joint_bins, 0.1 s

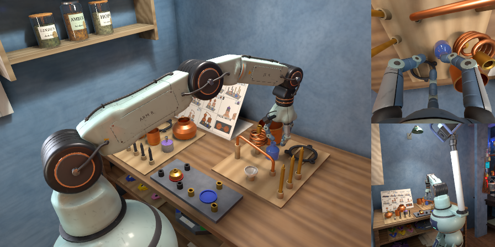R joints 104 71 39 8 72 -66, -197 -683 891, 0 0 -100, 76 -65 1, 35, tips 0 -26 147, 22 13 146, -22 13 146. Torso joints 274. Base. Camera -579 149 1472, 64 -59 -49, -71 -70 -8

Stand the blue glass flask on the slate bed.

128 127 129 128 128 115 64 128 128 128 128 128 128 128 128 128 128 128 128 128
